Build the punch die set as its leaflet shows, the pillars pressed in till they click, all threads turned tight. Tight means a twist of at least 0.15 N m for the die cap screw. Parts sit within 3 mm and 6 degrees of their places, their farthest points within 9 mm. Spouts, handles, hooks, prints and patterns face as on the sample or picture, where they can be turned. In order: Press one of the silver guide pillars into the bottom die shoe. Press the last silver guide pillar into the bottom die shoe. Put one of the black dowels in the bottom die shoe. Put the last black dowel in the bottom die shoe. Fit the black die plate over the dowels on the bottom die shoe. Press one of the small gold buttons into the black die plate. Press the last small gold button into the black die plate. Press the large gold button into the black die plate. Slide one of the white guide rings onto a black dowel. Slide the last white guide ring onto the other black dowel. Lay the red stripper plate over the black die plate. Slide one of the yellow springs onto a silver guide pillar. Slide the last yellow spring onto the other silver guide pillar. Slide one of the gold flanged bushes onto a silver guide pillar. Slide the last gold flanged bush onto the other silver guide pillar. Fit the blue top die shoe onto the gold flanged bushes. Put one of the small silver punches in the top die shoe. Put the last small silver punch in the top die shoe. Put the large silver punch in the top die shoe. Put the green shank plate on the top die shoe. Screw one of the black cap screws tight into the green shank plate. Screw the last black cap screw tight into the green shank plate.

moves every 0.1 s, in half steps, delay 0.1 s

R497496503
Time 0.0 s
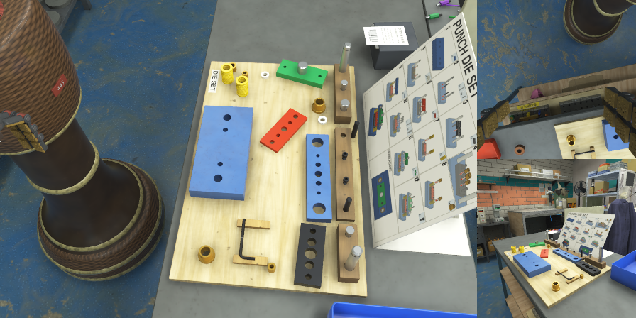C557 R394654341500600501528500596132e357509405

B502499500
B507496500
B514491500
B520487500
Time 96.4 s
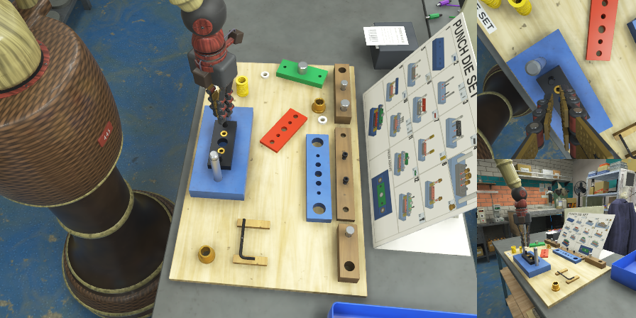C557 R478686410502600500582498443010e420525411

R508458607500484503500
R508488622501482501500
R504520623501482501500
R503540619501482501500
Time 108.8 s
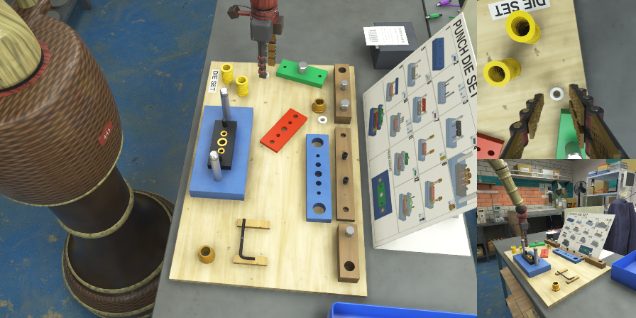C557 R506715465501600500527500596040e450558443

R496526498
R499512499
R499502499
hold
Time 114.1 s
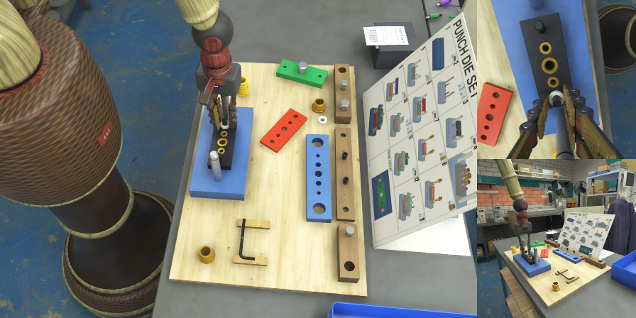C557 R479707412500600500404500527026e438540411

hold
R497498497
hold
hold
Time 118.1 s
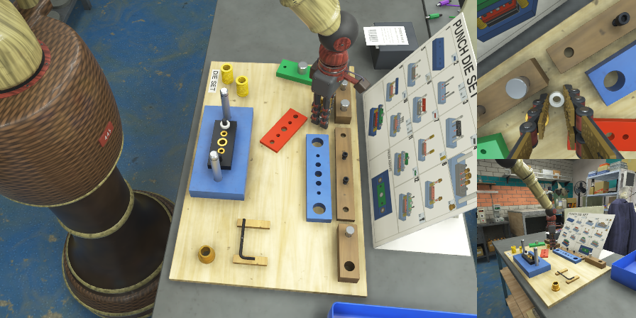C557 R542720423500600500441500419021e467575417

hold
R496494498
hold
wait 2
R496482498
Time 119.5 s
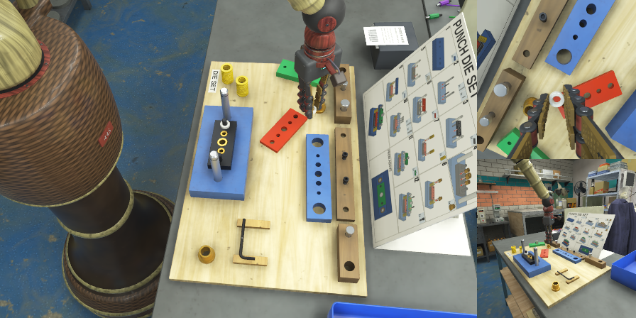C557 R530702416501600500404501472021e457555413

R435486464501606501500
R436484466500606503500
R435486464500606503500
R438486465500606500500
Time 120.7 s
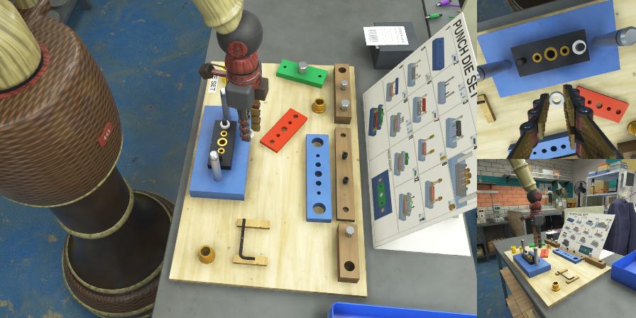C557 R490695394501600500548499588021e436535401

R438486465500606503500
R438494465500600503500
R442502469500590500500
R461514478500556500500
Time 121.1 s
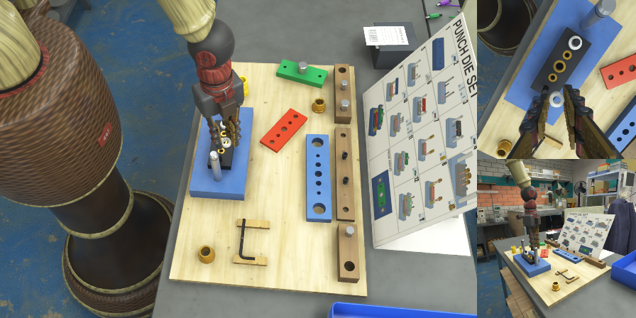C557 R478694388500600500594499533021e430531397

R482520489
R494516497
hold
hold
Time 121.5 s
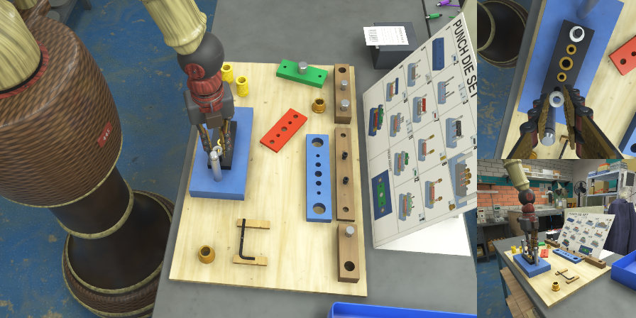C557 R476697386500600500597500525021e431533396

hold
hold
hold
R499498499
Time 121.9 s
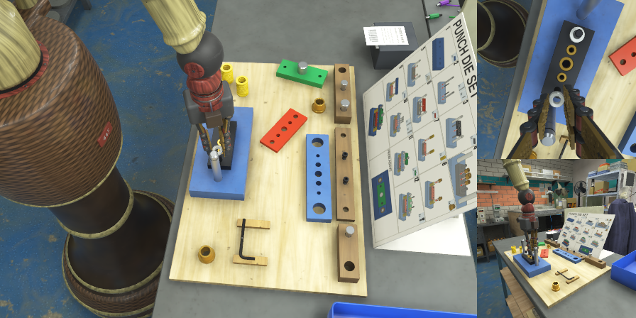C557 R475697386500600500597500525021e431533396

R499500499
hold
hold
hold
R497504500
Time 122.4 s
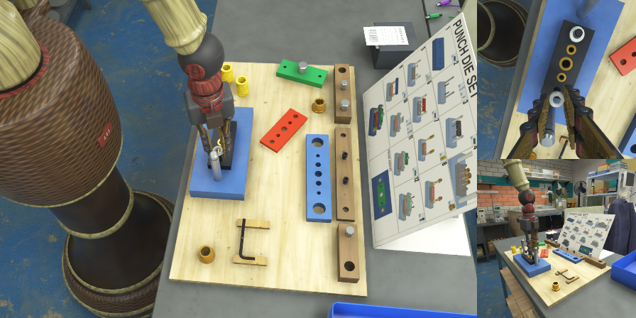C557 R476698386500600500597500525021e431533396

R499512501
R500516500
R499514499
R496508498
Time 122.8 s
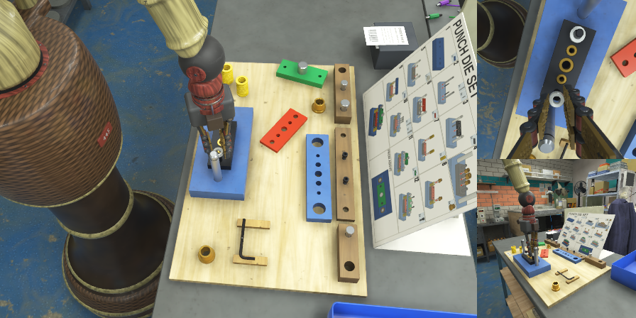C557 R476700387500600500597500525021e433536395

hold
hold
hold
hold
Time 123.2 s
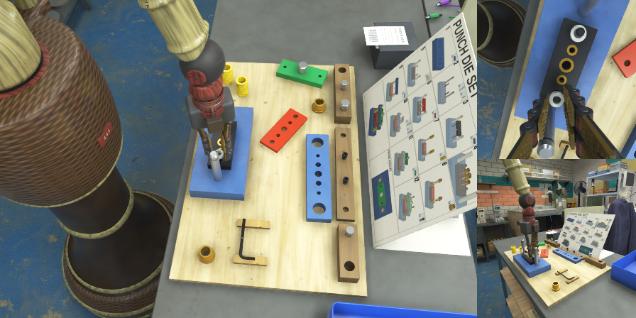C557 R476701387500600500597500525021e433536395

R499512499
R499524499500502500513
R497524500
R497516500
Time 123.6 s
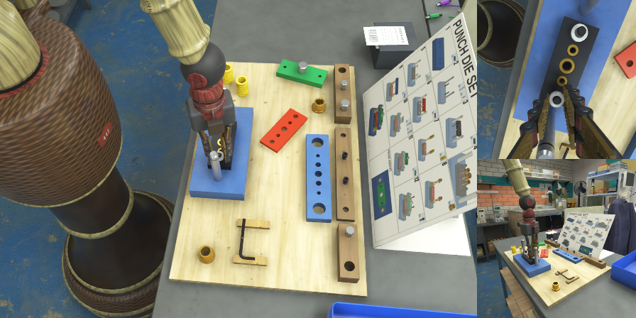C557 R476705387500600500597500524021e436539395

R496506498
hold
hold
hold
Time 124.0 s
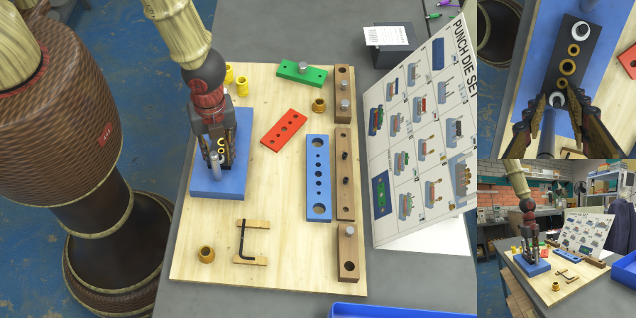C557 R475707387500600500597500524035e436540395

hold
hold
R499480499
R501462501
R516446512500510500500
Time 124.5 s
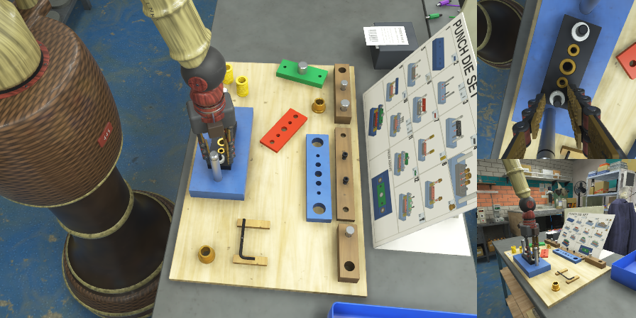C557 R476703387500600500597500524034e434537395

R533444527500524500533
R563468545500542500500
R582500560500558500500
R595518568500564500500
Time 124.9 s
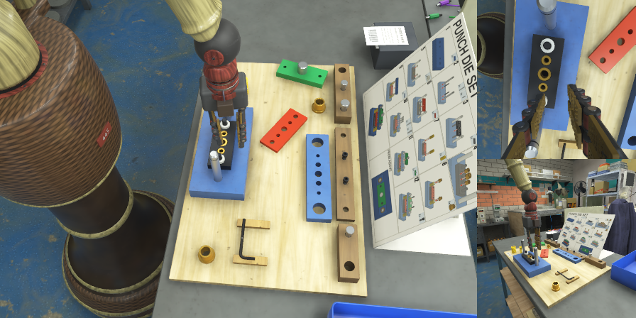C557 R488697396500600499600500495040e437536402

R595522568501564499500
R592522568503564497500
R585522563503562497500
R571534554500550497500
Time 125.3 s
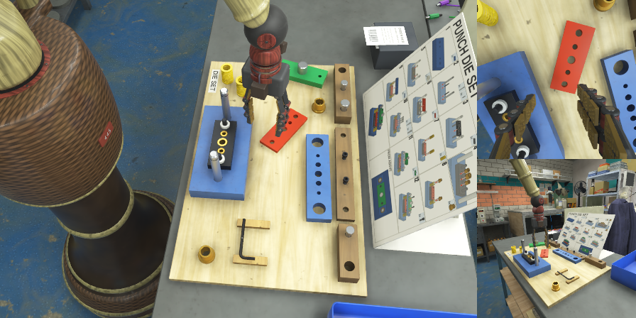C557 R509703410499600499587501451067e449546410

R553550541500536497500
R527552521503520497500
R510538505
R499518496
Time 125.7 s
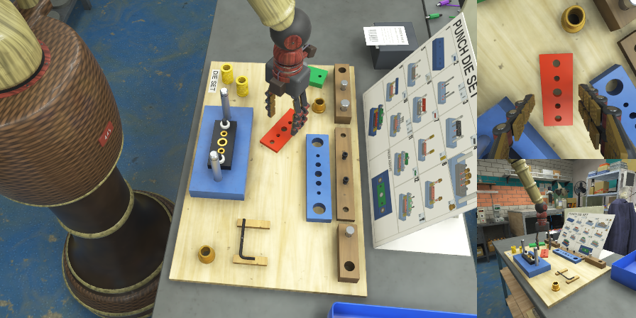C557 R516713416499600500577501437067e456557413

R494502497500500497500
hold
R497496500
R499502499
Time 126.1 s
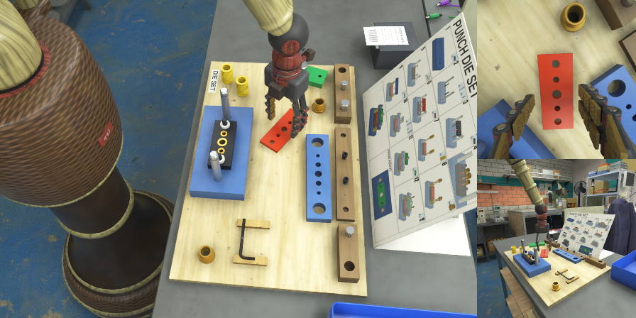C557 R516714416500600500577500437067e456557413

R499514499
R497526497500500500476
R497526497
R499514499
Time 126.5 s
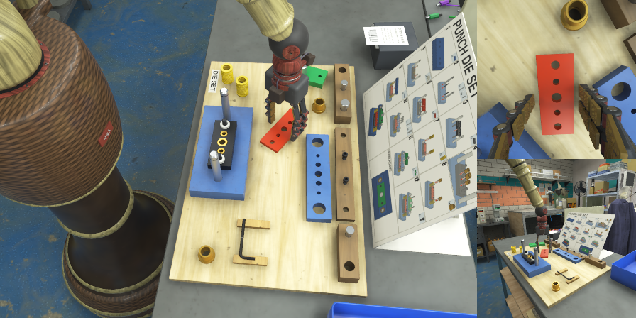C557 R516719416500600500577500437067e458561413

R497502500
hold
hold
hold
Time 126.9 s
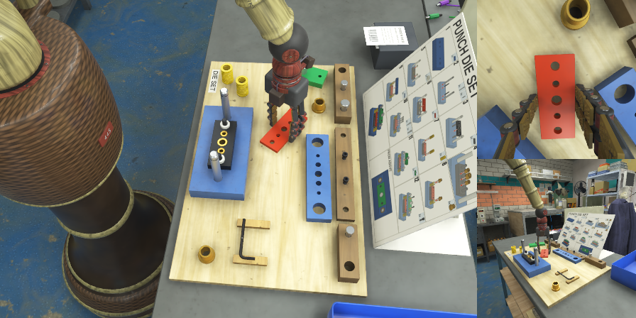C557 R516720416500600500577500437056e458561413

hold
hold
hold
R497494497
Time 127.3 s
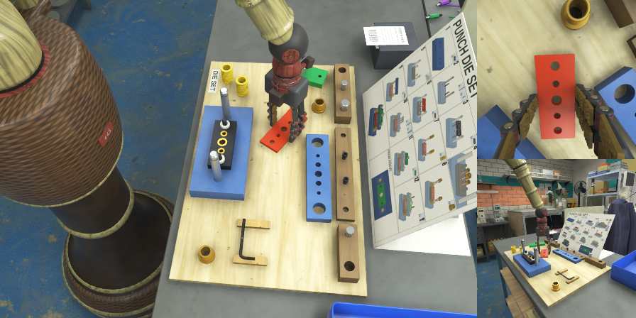C557 R516720416500600500577500437055e458561413

R497482497
R496464498
R496434498
R487410495500498500500e466446496
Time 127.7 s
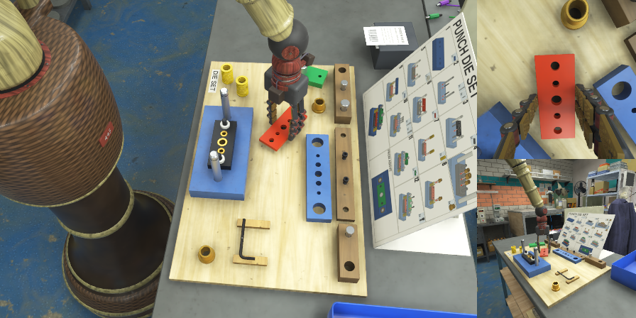C557 R516714416500600500577500437055e456556413

R463400483500484500500e452434489
R432402470500470500500
R414406462500462500500
R403414459500460503500
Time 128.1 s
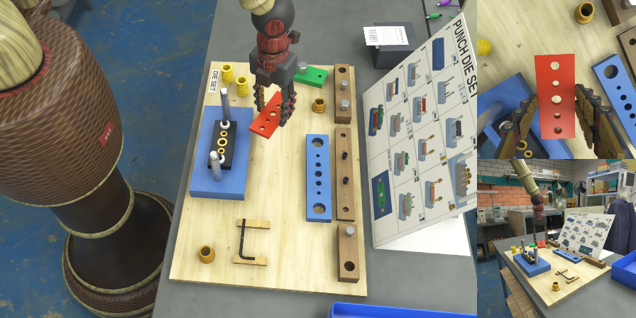C557 R504694411501600500588499452055e441539410

R400420456500458503500
R401430457500458503500
R407468460499460501500
R418514464499464501500
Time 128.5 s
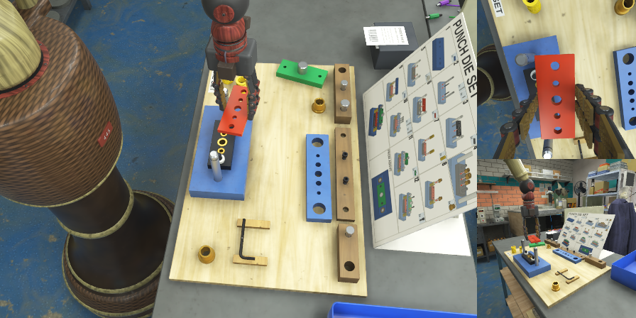C557 R483682402501600500598499480055e424525406

R449554476500478503500
R483566491
R500556500
R500534500
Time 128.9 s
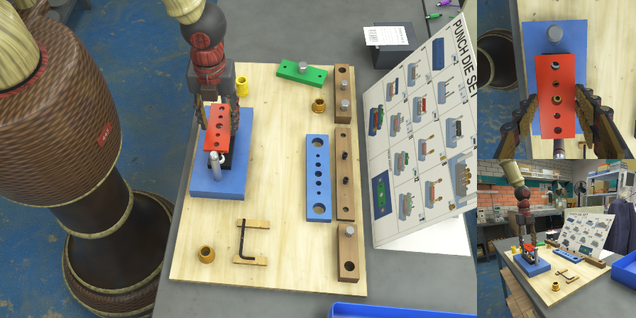C557 R477695399499600500599501490055e430532404

R496510498
hold
hold
hold
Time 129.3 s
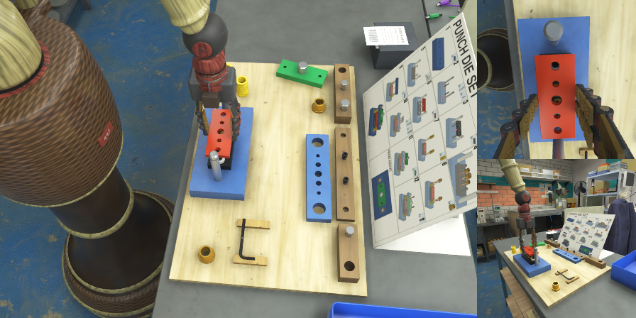C557 R477697399500600500599500490055e431533403

hold
hold
R500494500
hold
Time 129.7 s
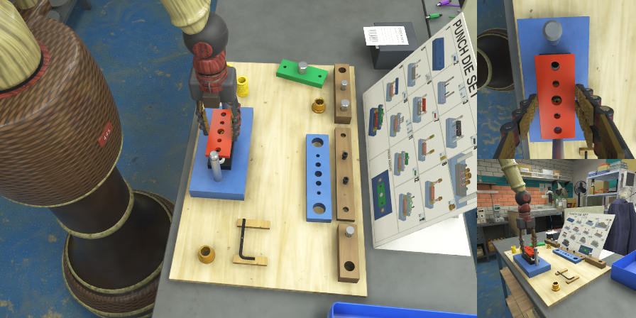C557 R477698399500600500599500490055e431533403

hold
hold
R497500500
R497508500
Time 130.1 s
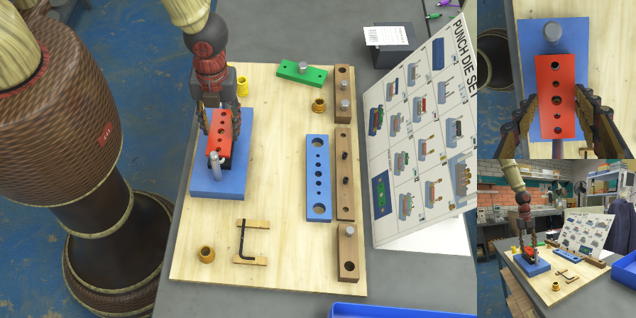C557 R477698399500600500599500490055e431534403

R497510500
R499506499
R499504499
R496504498
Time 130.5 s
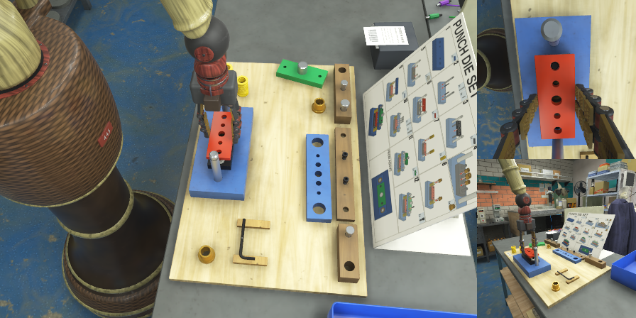C557 R477701399500600500599500490055e433536403

R497504500
R497506500
hold
hold
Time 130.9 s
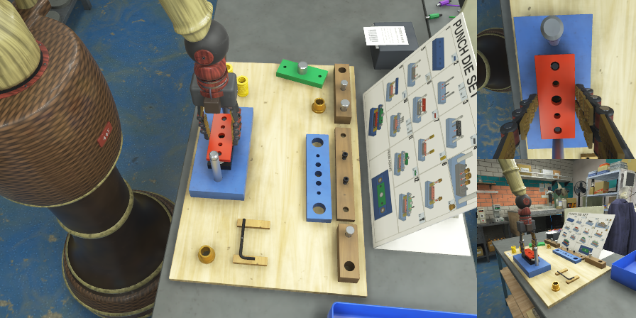C557 R477702399500600500599500490055e434537403

hold
R497502500
R496508498
R496512498
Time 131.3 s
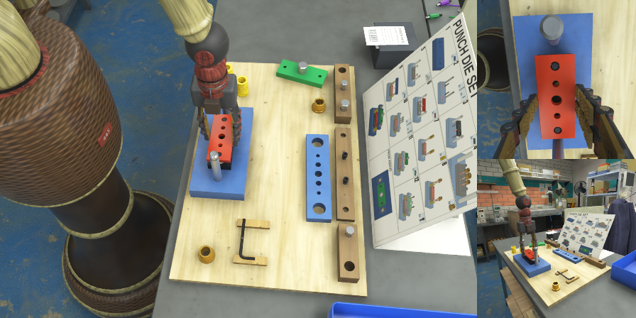C557 R477703399500600500599500490055e435538403

R496512498
R494510500
R494512500
R492514500
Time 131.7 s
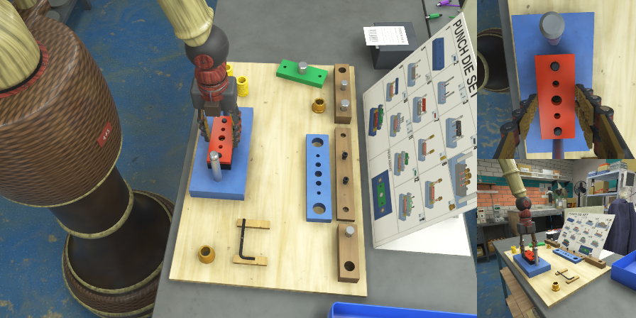C557 R477704399500600500599500490055e435539403

hold
hold
R494506500
R497502500499500501510
R497500500
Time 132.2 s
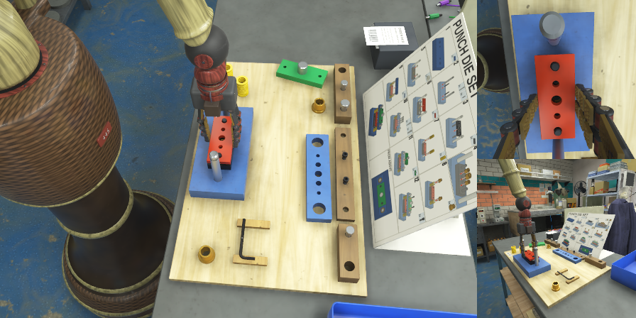C557 R477704399500600500599500490055e435539403

hold
hold
hold
hold
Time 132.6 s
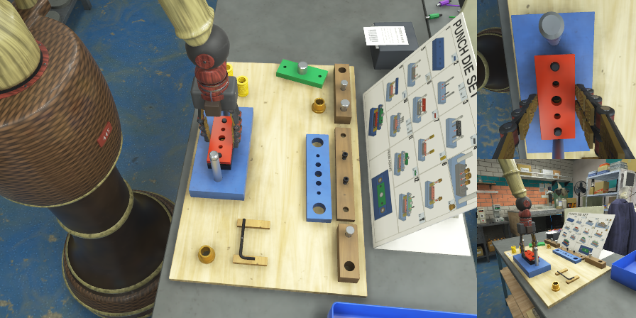C557 R477705400500600500599500490063e436539403

hold
hold
hold
hold
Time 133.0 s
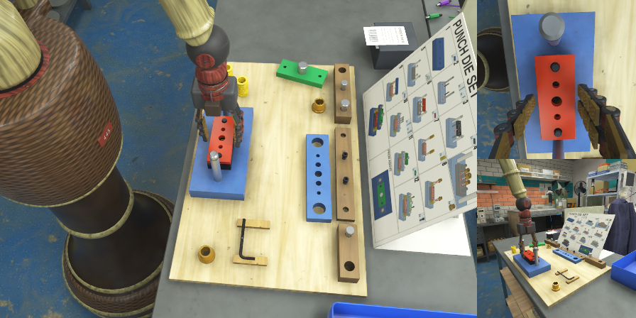C557 R477705400500600500599500490066e435539403

R499496499
hold
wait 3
R496496498
R493496498
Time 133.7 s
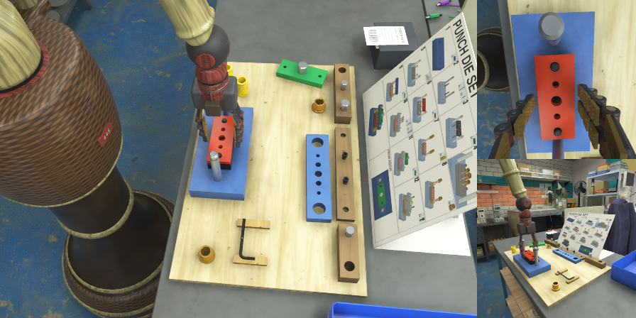C557 R477705400500600500599500490066e435539403

hold
hold
hold
R499480499
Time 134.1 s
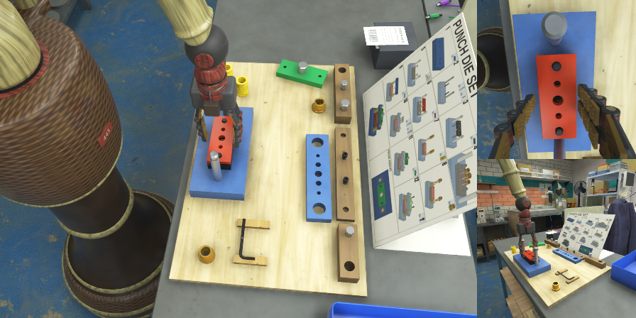C557 R477705399500600500599500490066e435538403

R498458504
R497434524
R496420549500500500484
R498420578
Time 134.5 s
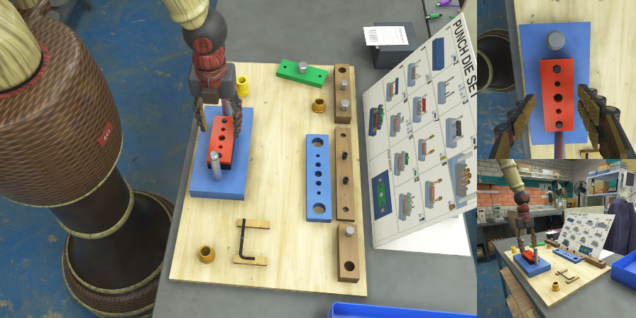C557 R477693405500600500599500490066e428530407

R500430598
R502450609
R502474615
R500508613
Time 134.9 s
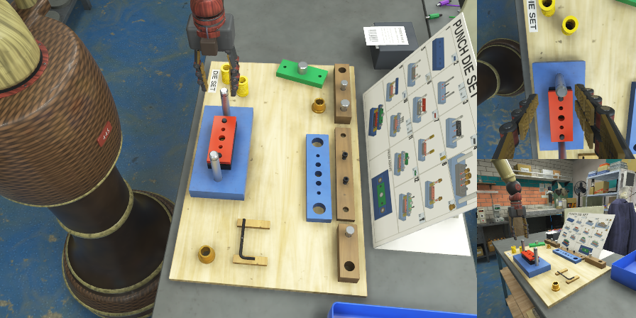C557 R477682427500600498599500490049e422524419

R502536612
R501552610
R499554609
R498556602
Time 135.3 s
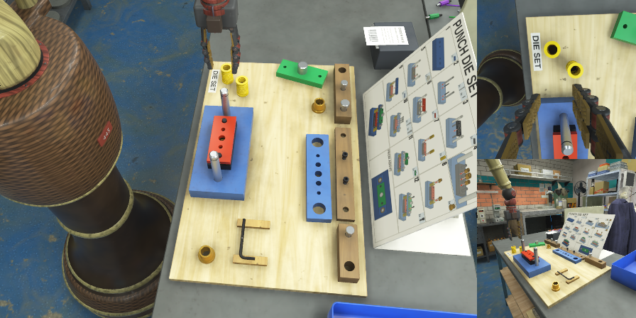C557 R478692450500600498599500490050e428532432

R497554586504500499500
R497548554
R498538521
R497522503
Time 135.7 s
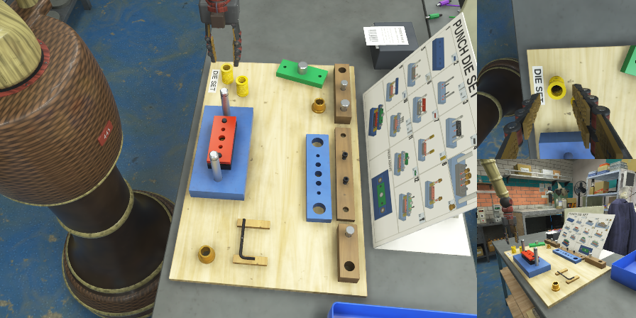C557 R479703463500600499599500490050e433540441

hold
hold
hold
hold
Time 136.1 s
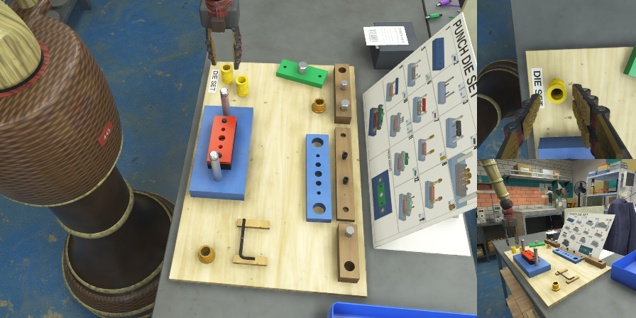C557 R478704463500600500599500490050e434541441

hold
R499508499
R499518499
R499522499
